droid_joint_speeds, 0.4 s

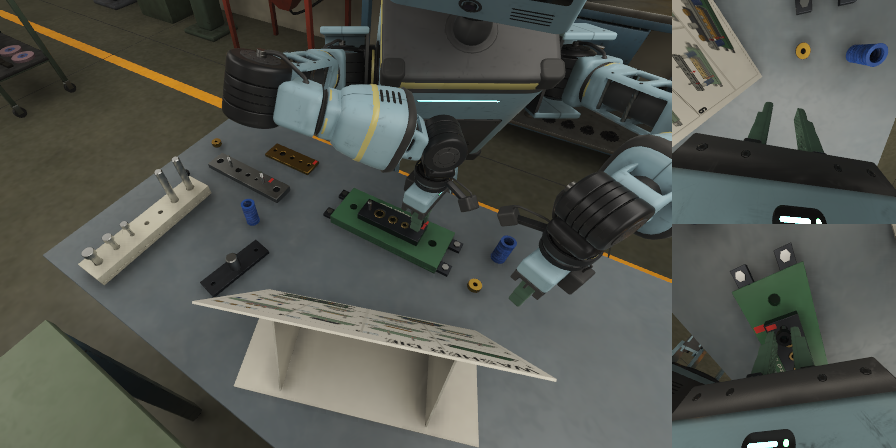R joints 144 26 -108 124 -74 73 39, 374 -75 79, 0 0 -100, 79 -61 0, 20. L joints 133 18 -94 80 -78 92 -81, 560 71 131, 1 0 -100, -61 79 -1, 31. Torso joints 376. Base. Camera 827 -223 650, -61 -4 -79, -5 100 -2

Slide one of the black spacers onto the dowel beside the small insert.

[-0.07, -0.02, -0.05, 0.01, -0.10, -0.05, 0.04, 1.00, 0.00, 0.00, 0.00, 0.00, 0.00, 0.00, 0.00, 0.72, 0.000, 0.000, 0.000, 0.000]
